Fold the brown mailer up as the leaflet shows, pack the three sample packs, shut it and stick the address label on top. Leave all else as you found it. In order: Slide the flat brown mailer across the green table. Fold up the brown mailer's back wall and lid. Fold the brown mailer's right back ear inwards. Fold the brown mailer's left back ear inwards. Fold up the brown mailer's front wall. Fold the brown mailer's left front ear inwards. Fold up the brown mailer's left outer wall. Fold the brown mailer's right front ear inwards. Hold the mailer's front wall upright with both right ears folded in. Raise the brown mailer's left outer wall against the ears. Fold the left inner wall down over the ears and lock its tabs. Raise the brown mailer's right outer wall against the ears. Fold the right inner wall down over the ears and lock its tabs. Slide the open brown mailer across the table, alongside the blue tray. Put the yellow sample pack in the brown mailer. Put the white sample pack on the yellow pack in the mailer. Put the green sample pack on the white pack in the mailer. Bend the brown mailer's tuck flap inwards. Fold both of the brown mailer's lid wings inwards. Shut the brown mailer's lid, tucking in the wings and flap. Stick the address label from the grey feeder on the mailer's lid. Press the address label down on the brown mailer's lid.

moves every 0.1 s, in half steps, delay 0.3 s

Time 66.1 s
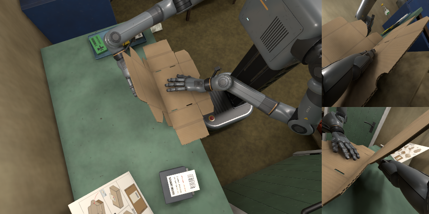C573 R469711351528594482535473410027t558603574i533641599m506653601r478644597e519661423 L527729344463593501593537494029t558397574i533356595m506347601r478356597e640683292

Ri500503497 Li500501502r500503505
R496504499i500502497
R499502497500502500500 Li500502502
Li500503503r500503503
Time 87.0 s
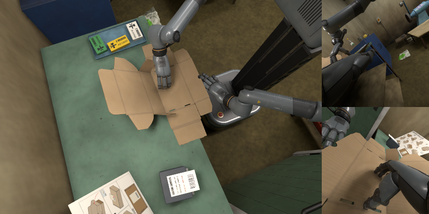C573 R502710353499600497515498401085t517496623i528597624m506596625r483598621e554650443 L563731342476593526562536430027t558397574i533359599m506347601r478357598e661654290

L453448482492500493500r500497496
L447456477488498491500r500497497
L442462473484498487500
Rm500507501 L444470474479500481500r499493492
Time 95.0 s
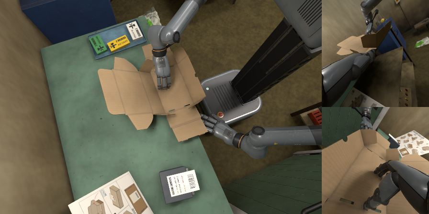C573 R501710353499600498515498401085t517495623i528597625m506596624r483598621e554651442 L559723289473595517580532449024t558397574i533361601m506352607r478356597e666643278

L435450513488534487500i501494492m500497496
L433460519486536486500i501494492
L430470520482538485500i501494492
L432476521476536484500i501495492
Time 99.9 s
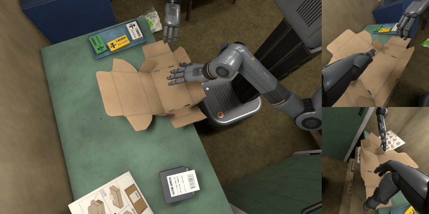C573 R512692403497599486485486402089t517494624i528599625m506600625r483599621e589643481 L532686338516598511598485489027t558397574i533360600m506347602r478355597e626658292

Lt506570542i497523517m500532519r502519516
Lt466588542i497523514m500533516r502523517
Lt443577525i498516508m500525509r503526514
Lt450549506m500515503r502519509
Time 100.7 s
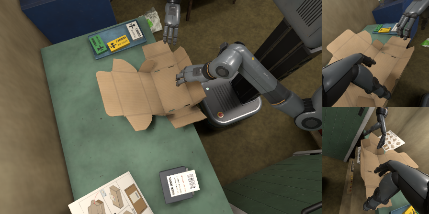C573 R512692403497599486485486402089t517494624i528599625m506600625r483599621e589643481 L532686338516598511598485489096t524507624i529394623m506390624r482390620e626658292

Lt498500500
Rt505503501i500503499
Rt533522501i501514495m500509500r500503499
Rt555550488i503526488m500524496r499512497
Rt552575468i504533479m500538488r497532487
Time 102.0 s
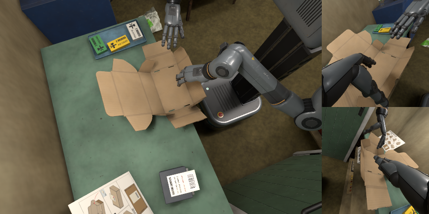C573 R512692403497599486485486402029t561602575i533643597m506652603r478642599e589643481 L532686338516598511598485489096t517513622i529394623m506392624r482393621e626658292

L512500513509466505500t500488501i499512500m500513501r501510499
L512500513509466505500t500487500i499512500m500513500r501511500
L513500511507464503500t500496500i500503500m500501500r501508500
L513502511507464503500t500487500i499507500m500502500r501508500
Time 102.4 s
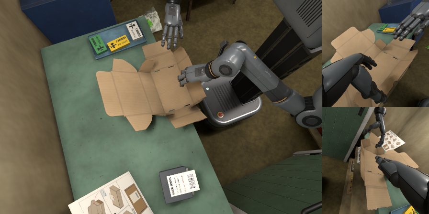C573 R512692403497599486485486402028t558603574i533643596m506653601r478644597e589643481 L533686340513598517599487503083t517503623i528405625m506403624r483403621e630660295

L512502513509466505500t500498500i500504500m500504500r500503500
L512502513509466505500t500496500m500505500r500503500
L512502513507466503500t500501500m500501500
L511510511507470503500t500488499i499507500m500502500
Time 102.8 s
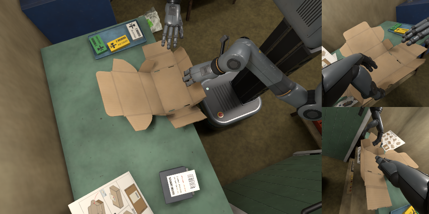C573 R512692403497599486485486402028t558603574i533643596m506653601r478644597e589643481 L536686343504597524595489528065t517493624i527413625m506411625r484414621e636663303

L507522509506478502500t500499500i500501500
L504538506502488501500i500499500
L502550501
L501544498i500498500
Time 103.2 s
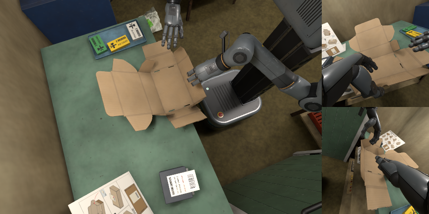C573 R512692403497599486485486402028t558603574i533643596m506653601r478644597e589643481 L538687346494595529586490550054t517488624i527419625m506415625r484417621e642665311

L500522500
Lt500501500
L500500500
hold
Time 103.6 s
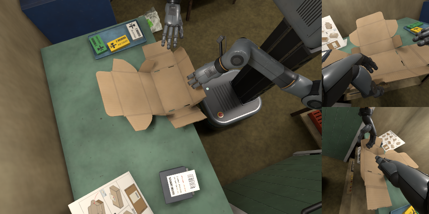C573 R512692403497599486485486402028t558603574i533643596m506653601r478644597e589643481 L539696347492595530584490554054t517488624i527418625m506417625r484417621e645665313

hold
hold
L499500497
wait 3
L500508500t500495500i500505500m500505500r500505500e501498492
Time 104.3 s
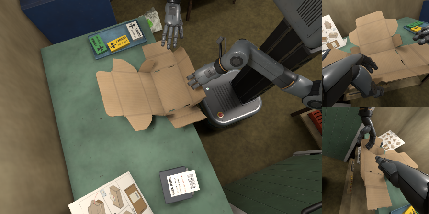C573 R512692403497599486485486402028t558603574i533643596m506653601r478644597e589643481 L539697347492595530584490554055t517489624i527418625m506417625r484417621e645665313

L500518500
L500524500t500495500i500505500m500505500r500505500
L500524500t500496500i500505500m500505500r500505500
L502524501t500496500i500505500m500505500r500505500
L500522500t500496500i500505500m500505500r500505500
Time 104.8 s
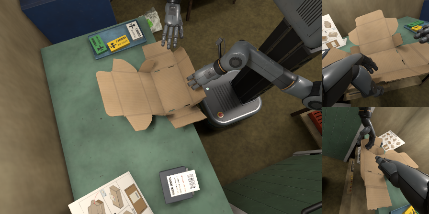C573 R512692403497599486485486402028t558603574i533643596m506653601r478644597e589643481 L539698346492595530583490554048t517486624i526421625m506421625r484421621e645665312

L496514499t500496500i500505500m500505500r500505500
L494504498503500499500t500496500i500505500m500505500r500499500
L493498497t500496500i500505500m500505500r500498500
L491498496t500495500i500505500m500505500r500498500
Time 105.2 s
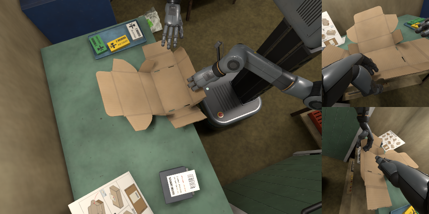C573 R512692403497599486485486402028t558603574i533643596m506653601r478644597e589643481 L539704346492595530584490554038t517481624i526427625m506427625r485426621e646665312

L491496496501500498500t500495500i500505500m500505500
L491496496t500495500i500505500m500505500
L491496496501502498500t500495500i500505500m500505500
L491496496t500501500i500505500m500505500
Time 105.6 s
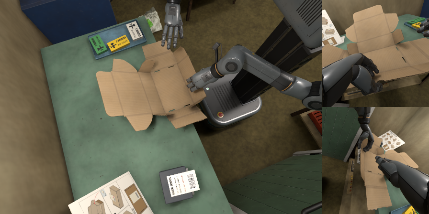C573 R512692403497599486485486402028t558603574i533643596m506653601r478644597e589643481 L537704346493595531584489554027t517477624i525433625m506433625r485426621e645665312

L489496496504502495500t500501500i500505500m500500499
L487496495505502493500i499505500
L483494493505502491500i499505500m500498500
L483494493506504490500i499506500
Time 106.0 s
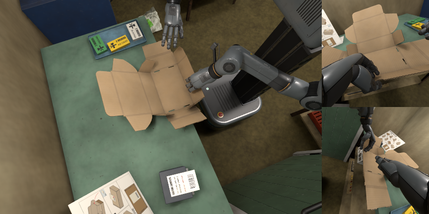C573 R512692403497599486485486402028t558603574i533643596m506653601r478644597e589643481 L535703345494595531584487553018t517473624i525439625m506438625r485426621e642665311

L483494493506504490500t500493499i500503499m500501500
L483494493506504490500t501481495i499508496m500504498r500502500
L481494493507504492500t503471490i499513493m500508497r500504499
L484496492505504491500t503476491m500509496
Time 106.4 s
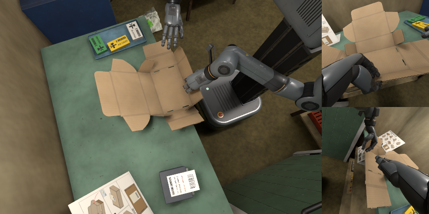C573 R512692403497599486485486402028t558603574i533643596m506653601r478644597e589643481 L532702344501593536584480551017t517474624i524445625m506437625r485426621e637665311

Lt503481493i499512495m500510497r500503500
L498500499501500496500t504480491i499514493m500510496r500503500
Lt504479491
Lt504477491i499515493m500510496r500503500
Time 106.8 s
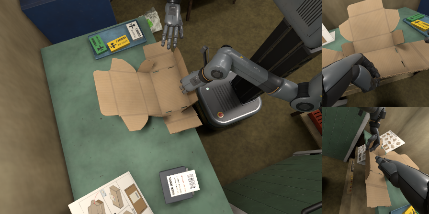C573 R512692403497599486485486402028t558603574i533643596m506653601r478644597e589643481 L529701343508591540583472547003t516463622i524450623m506439624r485429620e631664310

L500500500r500503500
R507506503
R543532517500502500500 Lt504477490i499516492m500510496r500503500
R580560531500506500500
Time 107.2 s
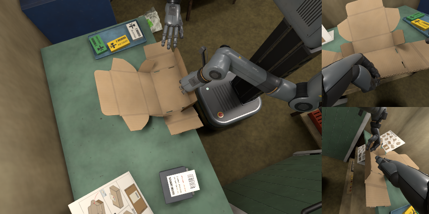C573 R512692403497599486485486402028t558603574i533643596m506653601r478644597e589643481 L528701342509591541583470547002t516463622i524450623m506441624r486432620e630664310

R601572539500506500500
R597572538500506500500 Lt504476490i499517492r500503499
R558570523
R510562506
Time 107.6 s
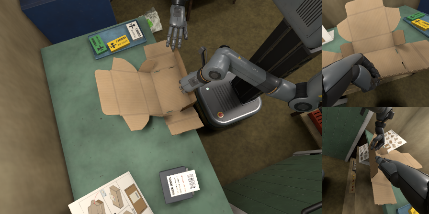C573 R520698406497599486483486402028t558603574i533643596m506653601r478644597e598642483 L528701342510591541583470547001t516463622i524451623m506442624r486435620e630664310

R462536492503496499500r500498502 Lt505474489i499517492m500509496
R429510483503490497500r500498503
R417498472503484497500r501495506e406530476 L499500502503500499500
R417490465500482500500r500498503 Lt506477490i499516492m500506497
